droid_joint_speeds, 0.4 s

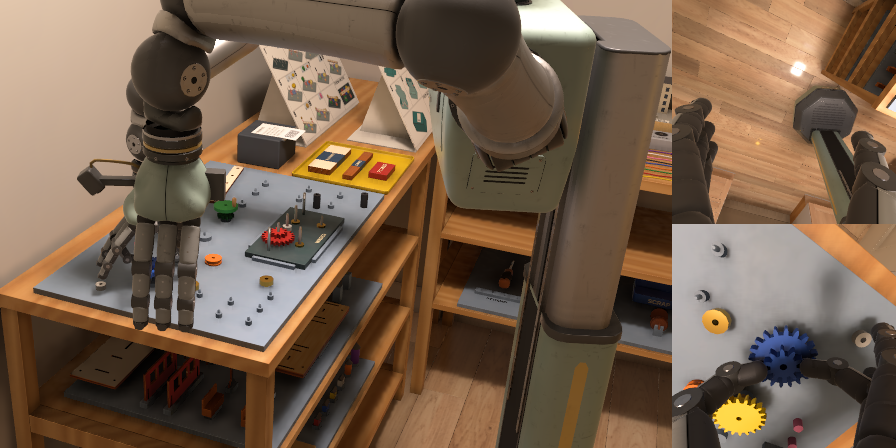R joints 87 22 -109 77 -69 1 129, 588 -137 53, 2 1 -100, 95 30 2, 27, tips 0 -24 129, 23 85 142, 0 21 130, -23 85 142. L joints 151 59 -142 114 -83 26 -137, 448 393 326, 0 0 -100, 0 -100 0, 126, tips 0 76 145, 23 -74 147, 0 -74 147, -23 -74 147. Torso joints 792. Base. Camera 292 1231 806, -2 -90 -43, -100 -1 6

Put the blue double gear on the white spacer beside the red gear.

[0.32, 0.28, -0.09, 0.54, -0.06, 0.10, 0.23, 0.90, 0.000, 0.000, 0.000, 0.000, -0.008, 0.004, 0.000, 0.000, 0.000, 0.000, -0.011, 0.006, 0.00, 0.00, 0.00, 0.00, 0.00, 0.00, 0.00, 0.00, 0.000, 0.000, 0.000, 0.000, 0.000, 0.000, 0.000, 0.000, 0.000, 0.000, 0.000, 0.000, -0.001, 0.000, 0.000, 0.000]
